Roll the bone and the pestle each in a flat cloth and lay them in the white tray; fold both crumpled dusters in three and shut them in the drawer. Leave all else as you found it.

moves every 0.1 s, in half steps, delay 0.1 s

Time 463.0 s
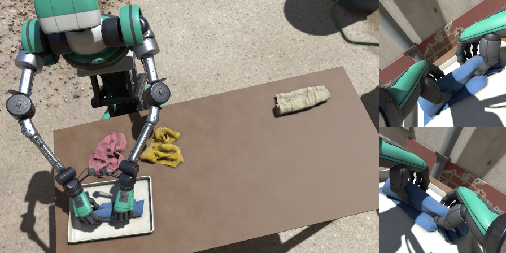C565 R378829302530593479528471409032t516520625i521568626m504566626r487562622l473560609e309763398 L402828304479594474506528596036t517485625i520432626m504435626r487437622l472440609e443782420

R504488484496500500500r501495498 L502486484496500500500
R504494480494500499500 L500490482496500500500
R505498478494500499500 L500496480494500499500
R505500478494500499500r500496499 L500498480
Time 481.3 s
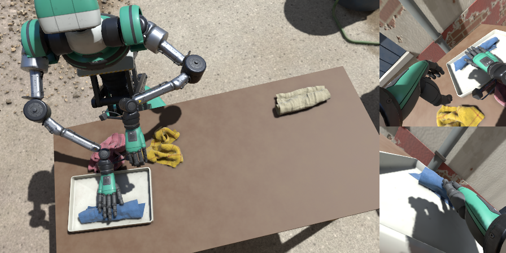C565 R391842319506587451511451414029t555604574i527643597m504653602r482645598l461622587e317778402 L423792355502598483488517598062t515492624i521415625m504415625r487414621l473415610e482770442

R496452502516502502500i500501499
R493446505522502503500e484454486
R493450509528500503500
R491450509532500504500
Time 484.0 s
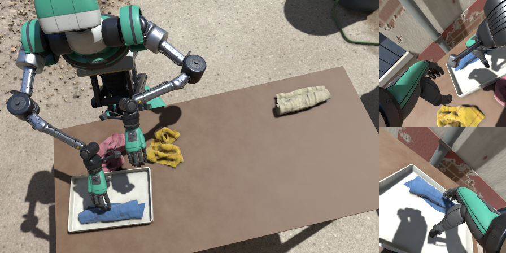C565 R388821324502599489511489401096t516487623i521606624m504607625r487607622l472602604e312761398 L423792355502598483488517598062t515492624i521415625m504415625r487414621l473415610e482770442

R500502502t499512502i500484501m500488500r500488500l500490505
R500504504t500513501i500487500m500488500r500488500l500489503
R499506506502500500500t500510500i500490500m500488500r500488500l500490501
R499510510504500500500i500495500m500488500r500488500l500494500
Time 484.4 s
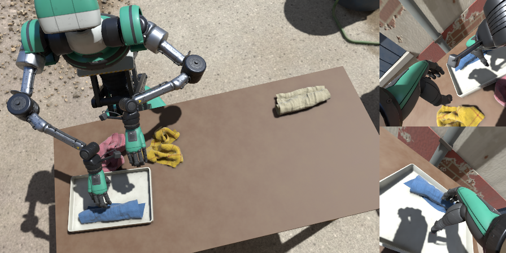C565 R388821324502599490511490401079t515499626i521589625m504595625r487595622l473590609e312762398 L423792355502598483488517598062t515492624i521415625m504415625r487414621l473415610e482770442

R501512512504500500500t500504499i500495500m500489500r500489500l500497500
R501512512504500500500t500509500i500495500m500495500r500495500
R501512510504500500500t500501500i500499500m499500500r500497500e500498500
R499512510504500500500t500507500i500495500m500498500
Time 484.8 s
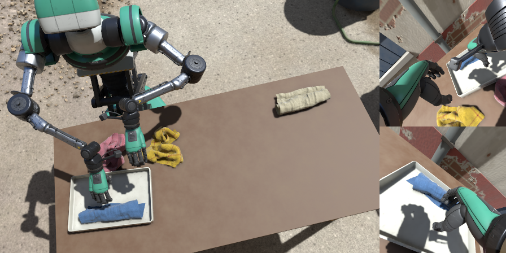C565 R388824326501600492511492401060t515507625i521582625m504582625r487582622l473583609e312762398 L423792355502598483488517598062t515492624i521415625m504415625r487414621l473415610e482770442

R501512508504500500500t500501500i500499500
R499514506t500503500
R499514506502500500500t500504500i500498500m500498500
R500514504502500500500t500512498i500494499m500496499
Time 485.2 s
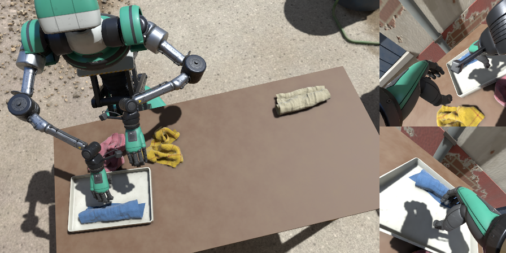C565 R388826328501600495511495401054t515511625i521580625m504580625r487581622l473583609e312763398 L423792355502598483488517598062t515492624i521415625m504415625r487414621l473415610e482770442

R500514504t500501500i500501500m500501500
R500516502502500500500i500503500m500502500
R500516502502500500500m500502500
R502514502502500500500t500498500
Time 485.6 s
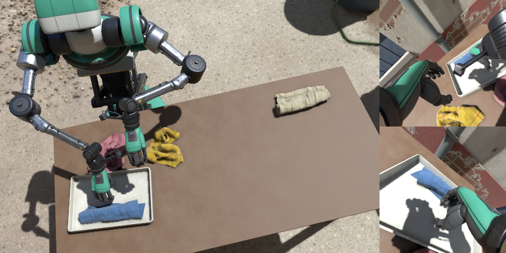C565 R388830329501600496512496401049t515515625i521579625m504580625r487581622l473583609e312764398 L423792355502598483488517598062t515492624i521415625m504415625r487414621l473415610e482770442

R502510504502500500500
R500508502
hold
R500502500
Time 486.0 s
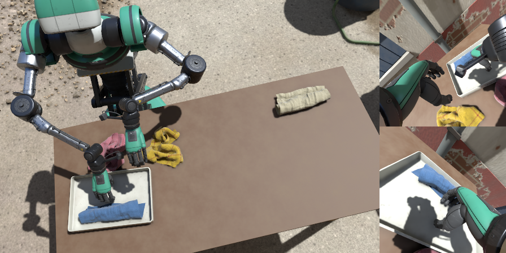C565 R388832329501600498511497401052t515513625i521580625m504580625r487581622l473583609e313765398 L423792355502598483488517598062t515492624i521415625m504415625r487414621l473415610e482770442

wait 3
R500500502
R500502502
R500506500
R500506500
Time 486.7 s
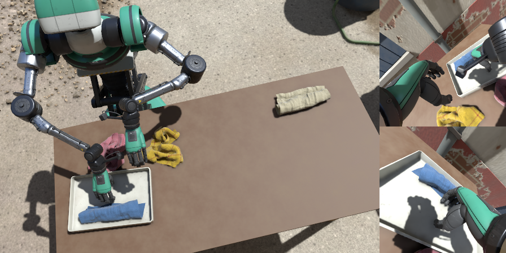C565 R388833329501600497511497401052t515513625i521580625m504580625r487581622l473583609e313766398 L423792355502598483488517598062t515492624i521415625m504415625r487414621l473415610e482770442

R500506500
R500506500
R500506500
R500506500
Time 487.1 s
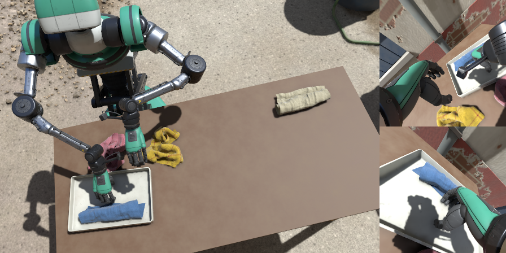C565 R388834329501600497511497401052t515513625i521580625m504580625r487581622l473583609e313767399 L423792355502598483488517598062t515492624i521415625m504415625r487414621l473415610e482770442

R500508500
hold
hold
hold
hold
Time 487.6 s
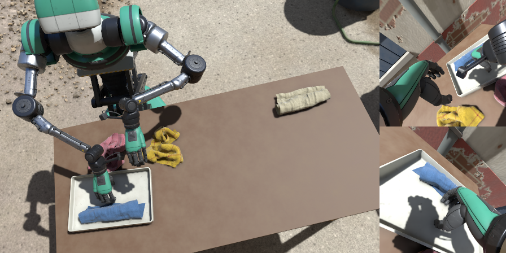C565 R388834329501600498511498401052t515513624i521580625m504580625r487581622l473583609e314767399 L423792355502598483488517598062t515492624i521415625m504415625r487414621l473415610e482770442

hold
R498506498
R499506492
R499508488
R500506484
R500506484t500504499
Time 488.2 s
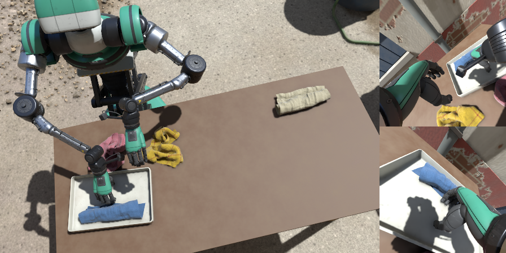C565 R388834328501600498512498401055t515510625i521580625m504580625r487581622l473583609e315767399 L423792355502598483488517598062t515492624i521415625m504415625r487414621l473415610e482770442

R500506482t500506499
R500506482
R500506484t500506500
R500506484
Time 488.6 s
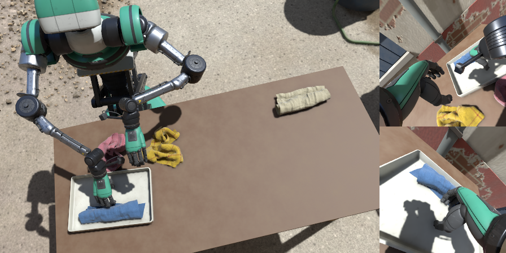C565 R388834325501600498512498401054t515511624i521580625m504580625r487581622l473583609e317767399 L423792355502598483488517598062t515492624i521415625m504415625r487414621l473415610e482770442

R500506484t500505500
R500506482500500500500
R500506482t500505501
R500506484m500502501
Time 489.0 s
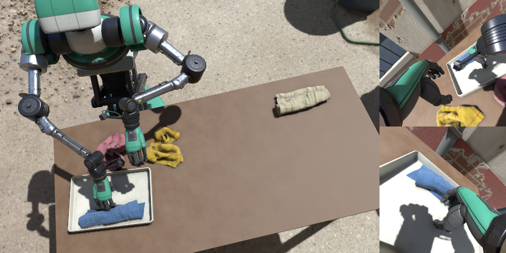C565 R389834322501600498511498401052t515513624i521580625m504579625r487581622l473583609e320768399 L423792355502598483488517598062t515492624i521415625m504415625r487414621l473415610e482770442

R500508486
R499508488
hold
hold
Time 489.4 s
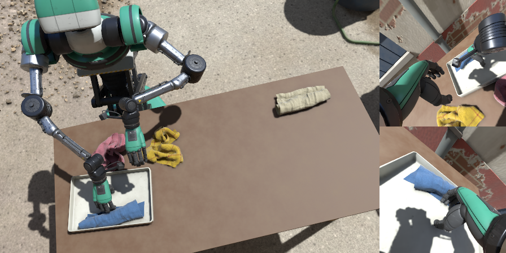C565 R389834319501600499511499401053t515513625i521580625m504580626r487581622l473583609e322768399 L423791355502598483488517598062t515492624i521415625m504415625r487414621l473415610e482770442

hold
R498506500t501505499i500499500m500499499r500499500l500499500
R498502502t500508499i500493500m500493499r500493500l500493500
R500494504t500512500i500488500m500488500r500488500l500488500
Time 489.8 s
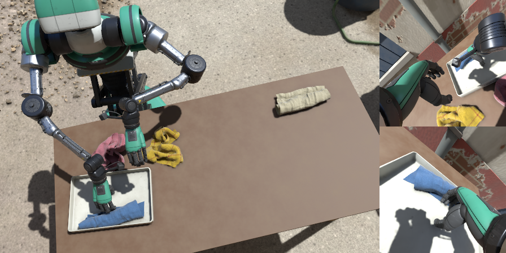C565 R389834319501600499511499401049t515516624i521580625m504579625r487580622l473582609e323768399 L423792355502598483488517598062t515492624i521415625m504415625r487414621l473415610e482770442

R501484508t500503500i500495500m500495500r500494500l500494500
R500474514t501506499i500497500r500495500l500495500
R502470518t501515497i500493499m500497499r500495500l500495500
R505472527t500503500i500496500m500495500r500496500l500497500
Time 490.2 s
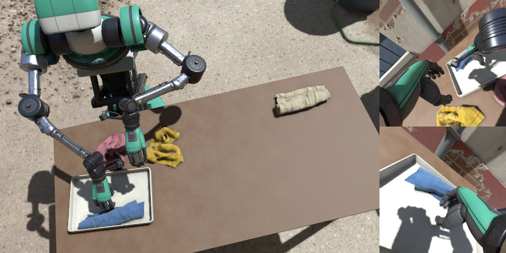C565 R389831321501600498511498401032t515525624i521571625m504572625r487571622l473572609e320767399 L423792355502598483488517598062t515492624i521415625m504415625r487414621l473415610e482770442

R506476537
R508482547498502502500t500501500i500497500m500499500
R512484554t500498500i501500500e478486499
R513488560i500501500e480486500
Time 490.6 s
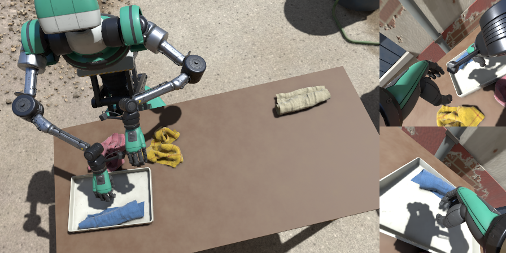C565 R390827329500600497511497401022t515530624i521566625m504568625r487568622l473570609e315765398 L423792355502598483488517598062t515492624i521415625m504415625r487414621l473415610e482770442

R511486562500500500500t500496501i500502500
R513490562t500498501m500499501
R511490558500502500500
R510496552
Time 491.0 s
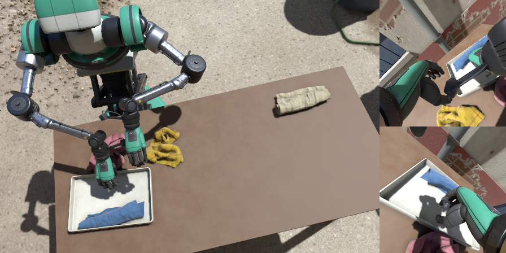C565 R393824341500600496510496401027t515526624i521567625m504568625r487568622l473570609e311763398 L423792355502598483488517598062t515492624i521415625m504415625r487414621l473415610e482770442

R509504543
R506514531
R504522521500500500500
R501524512e502504500
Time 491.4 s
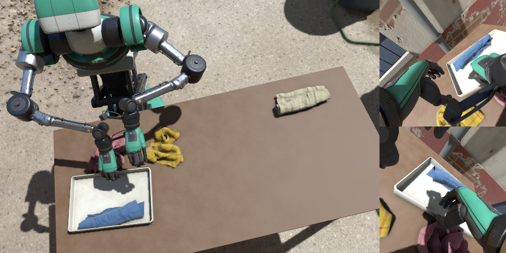C565 R394825349500600496510496401026t515526625i521567625m504567626r487568622l473570609e310764398 L423792355502598483488517598062t515492624i521415625m504415625r487414621l473415610e482770442

R501524508
R500520502
R500520502
R500516500
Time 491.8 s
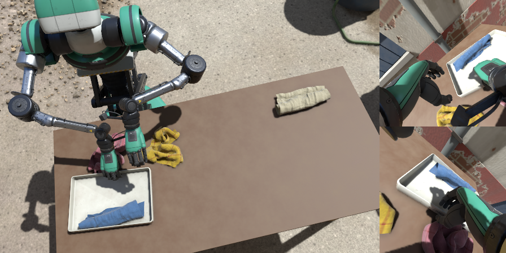C565 R394830350500600496510496401026t515526625i521567625m504567626r487568622l473570609e310765398 L423792355502598483488517598062t515492624i521415625m504415625r487414621l473415610e482770442

R500514500
R500510500
R500506500
hold
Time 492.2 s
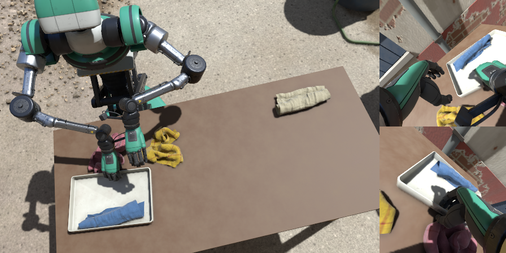C565 R395833350500600496510496401026t515526625i521567625m504567626r487568622l473570609e311767399 L423792355502598483488517598062t515492624i521415625m504415625r487414621l473415610e482770442

R500500500
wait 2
R500498502t500506500i500496501m500494500r500495500l500495500
R502496504
Rt500506500i500495500m500494500r500495500l500495500
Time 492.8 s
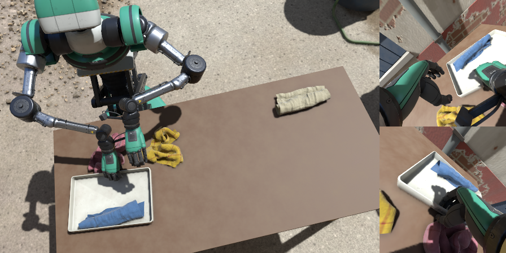C565 R395833350500600496510496401021t515529625i521566626m504564626r487565622l472568609e311767399 L423792355502598483488517598062t515492624i521415625m504415625r487414621l473415610e482770442

Rt500505500i500492500m500494500r500495500l500495500
Rt500505500m500494500r500495500l500495500
Rt500505500i500493500m500494500r500494500l500495500
Rt500505500i500492499m500496499r500494500l500495500
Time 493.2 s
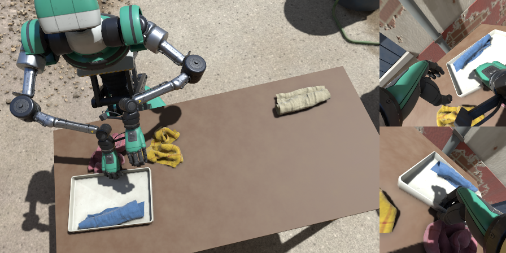C565 R395833351500600496510496401007t515535625i521558626m504557626r487559622l472561609e311767399 L423792355502598483488517598062t515492624i521415625m504415625r487414621l473415610e482770442

Rt500505500i500493499m500499499r500494500l500495500
Rt500505500i500498499r500495500l500495500
Rt500504498i500496498m500497499r500498499l500492500
Rt501511495i499492497m500495498r501496498
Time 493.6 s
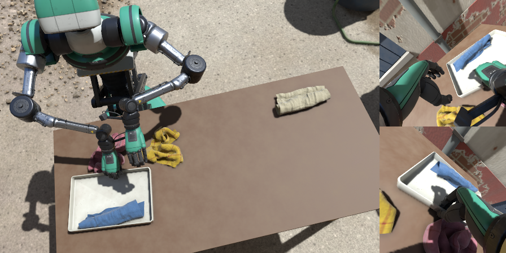C565 R395833350500600496510496401002t515539625i521555626m504556626r487554623l472555609e311767399 L423792355502598483488517598062t515492624i521415625m504415625r487414621l473415610e482770442

Rt501517493i499489496m500494498r501495498l501498499
R500498502500500500500t502519492r501497499l502497499
Rt502519493m500497499r500498499
Rl501498499
R500498500t502518493
R500498498
R500498496500500500500
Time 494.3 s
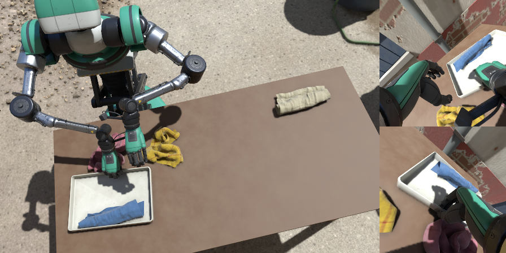C565 R395833351500600496510496401000t515539624i521552625m504553625r487553622l472553609e311767399 L423792355502598483488517598062t515492624i521415625m504415625r487414621l473415610e482770442

R499498492
R500498486
R500498484
R502498482500500500500
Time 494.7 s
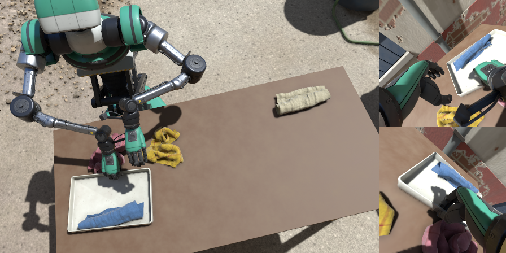C565 R395833349500600496511496401000t516539624i521552625m504553625r487553622l472552609e311767399 L423792355502598483488517598062t515492624i521415625m504415625r487414621l473415610e482770442

R502498482
R500498482
R500498482
R502498482500498500500
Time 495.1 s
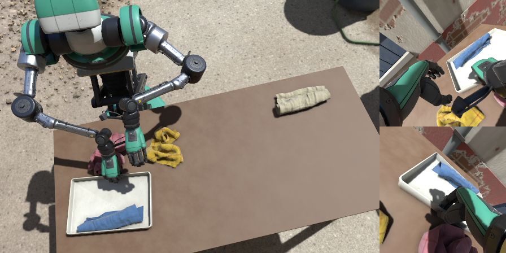C565 R395833345500600497511497401000t516539624i521553626m504553625r487553622l472552609e313767399 L423792355502598483488517598062t515492624i521415625m504415625r487414621l473415610e482770442

R502498482
R502498484
R500498486t501518493l501501500
R501498490
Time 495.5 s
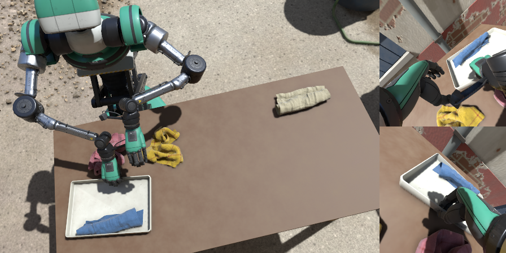C565 R396833342500600497512497401000t516539624i521553626m504553625r487552621l472551609e314767399 L423792355502598483488517598062t515492624i521415625m504415625r487414621l473415610e482770442

R501498492
hold
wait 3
R498498500500498500500
R498498498500496500500
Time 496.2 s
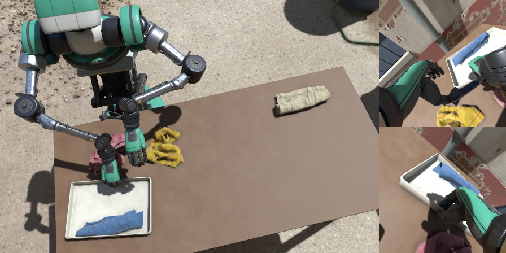C565 R396833341500600497512497401000t516539624i521553626m504553625r487552621l473552609e315767399 L423792355502598483488517598062t515492624i521415625m504415625r487414621l473415610e482770442

R500498498500494500500
R500498498500492500500
R500498498500492500500e494492499
R500498498500492500500e496492500
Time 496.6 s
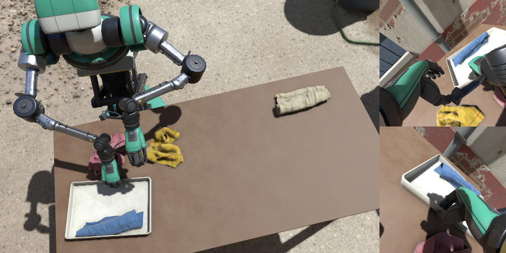C565 R396833340500600497515497401000t516539624i521553626m504553625r487552621l473552609e314767399 L423792355502598483488517598062t515492624i521415625m504415625r487414621l473415610e482770442

R500498498500494500500e496494500
R500498498500496500500
R498498498500496500500
hold
